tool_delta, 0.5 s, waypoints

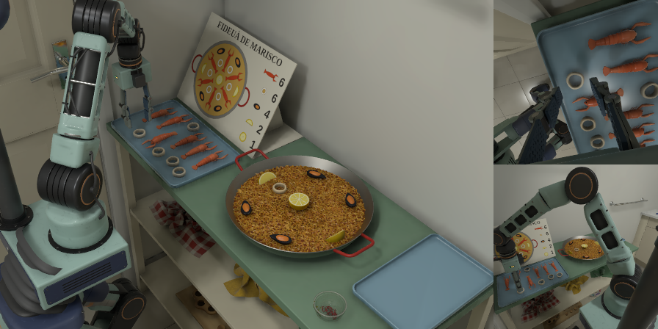R -322 1048 1577, 0 100 1, 81 -1 58, 53. Base. Camera 1898, 0 61 79, 100 0 0

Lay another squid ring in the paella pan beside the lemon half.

R500500547500500500500 B500500500
